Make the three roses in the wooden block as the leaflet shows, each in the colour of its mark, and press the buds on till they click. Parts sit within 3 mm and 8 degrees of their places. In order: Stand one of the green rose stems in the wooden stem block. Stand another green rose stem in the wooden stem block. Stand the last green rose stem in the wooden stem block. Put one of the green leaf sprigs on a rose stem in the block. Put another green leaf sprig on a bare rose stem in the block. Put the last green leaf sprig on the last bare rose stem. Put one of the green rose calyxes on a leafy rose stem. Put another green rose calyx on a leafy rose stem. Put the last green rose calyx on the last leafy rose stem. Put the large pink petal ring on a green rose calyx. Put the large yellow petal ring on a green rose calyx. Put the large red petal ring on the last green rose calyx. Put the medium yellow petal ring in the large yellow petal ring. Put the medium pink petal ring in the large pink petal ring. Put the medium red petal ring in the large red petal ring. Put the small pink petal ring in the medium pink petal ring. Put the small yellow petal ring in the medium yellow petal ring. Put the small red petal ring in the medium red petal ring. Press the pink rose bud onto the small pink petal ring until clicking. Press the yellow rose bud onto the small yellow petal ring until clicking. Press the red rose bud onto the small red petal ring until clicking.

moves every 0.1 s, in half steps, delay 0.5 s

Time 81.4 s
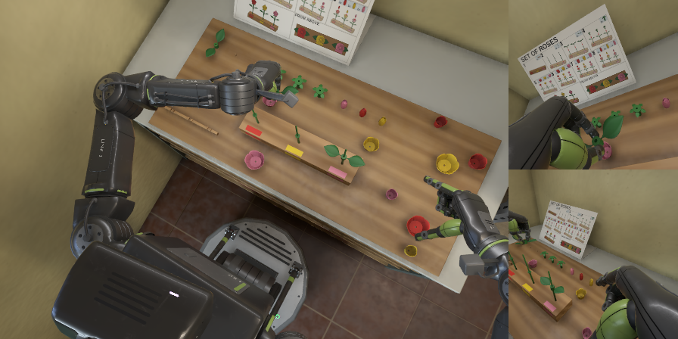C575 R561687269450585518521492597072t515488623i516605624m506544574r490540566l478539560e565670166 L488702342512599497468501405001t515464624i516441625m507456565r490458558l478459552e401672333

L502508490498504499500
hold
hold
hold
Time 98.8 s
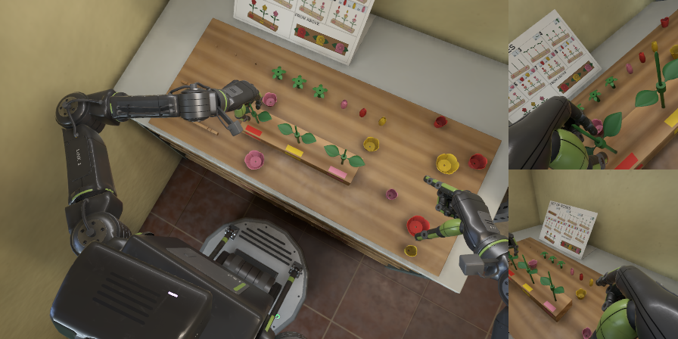C575 R561688269450585518521492597072t515488623i516605624m506544574r490540566l478539560e565671166 L468722340511599493433502426017t515475624i515431625m507456572r490458562l478459556e370683327

Lr500501501l501501501
Lr500501501
hold
Ll500501501
L496496498
L498482499
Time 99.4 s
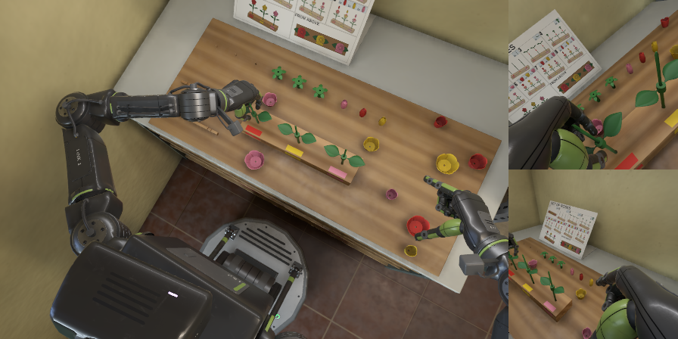C575 R561688269450585518521492597072t515488623i516605624m506544574r490540566l478539560e565671166 L468722341511599493433502426013t515473624i515434626m506456574r490460566l479461559e370683327

L498466499t500506500i500494500
L498452499t500512500i500488500
L497438501500502500500
L500424504494510498500
L506416511492518494500
L517426522490520494500
L527444533489520495500
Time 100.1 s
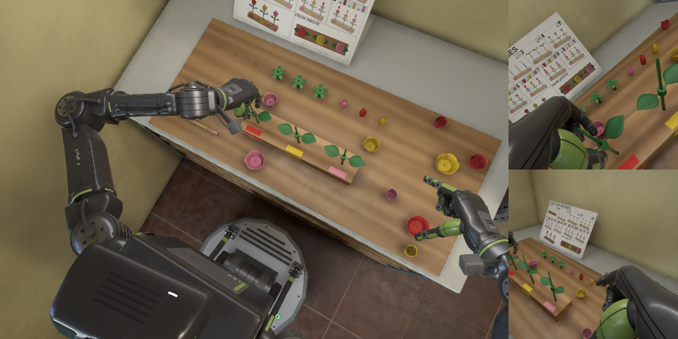C575 R561688269450585518521492597072t515488623i516605624m506544574r490540566l478539560e565671166 L468717340511599493433502426016t515475624i515431626m506456574r490460566l478461560e371681327

L539482547489522495500e540496513
L548520557490522494500
L549548559490522492500
L548566557490524492500
